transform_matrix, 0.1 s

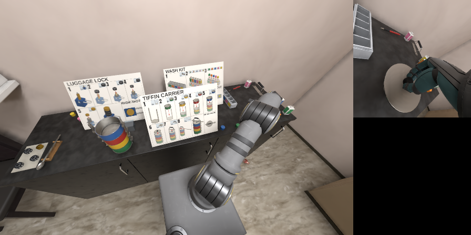R 409 -518 76, 7 -8 -99, 64 -76 11, 16, tips 13 23 105, 18 51 106, 3 53 105. Base. Head -15 50. Camera 14 137 642, 62 -16 -77, -26 -97 0
matrix: 0.767 0.638 0.069 0.409 0.641 -0.763 -0.079 -0.518 0.002 0.105 -0.994 0.076; gripper: 0.016; thumb: 0.013 0.023 0.105; index: 0.018 0.051 0.106; middle: 0.003 0.053 0.105
base: 0.000 0.000 0.000
head: -0.260 0.880

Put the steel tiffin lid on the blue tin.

matrix: 0.744 0.664 0.072 0.431 0.668 -0.741 -0.076 -0.485 0.003 0.105 -0.994 0.147; gripper: 0.001; thumb: 0.015 0.043 0.098; index: 0.017 0.037 0.101; middle: 0.003 0.047 0.103
